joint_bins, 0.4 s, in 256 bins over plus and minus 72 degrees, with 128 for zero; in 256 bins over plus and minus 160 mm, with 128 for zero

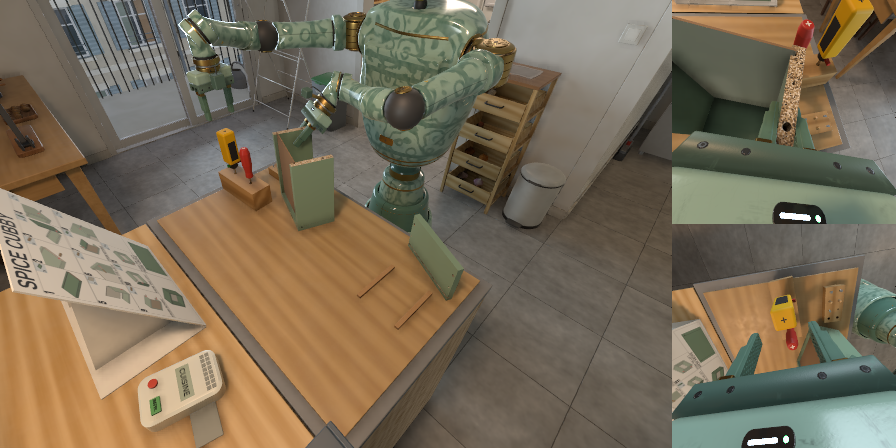R joints 95 35 -72 65 131 -133 -17, 589 -289 296, 0 0 -100, -100 -8 0, 66. L joints 90 -2 -99 107 66 -101 -55, 436 -132 204, 67 -27 -70, -37 -93 0, 16. Torso joints 348. Base. Camera 982 613 704, -51 -53 -68, -72 70 -1

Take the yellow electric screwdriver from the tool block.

121 129 130 131 120 134 125 153 130 130 130 131 130 127 128 0 128 128 128 128
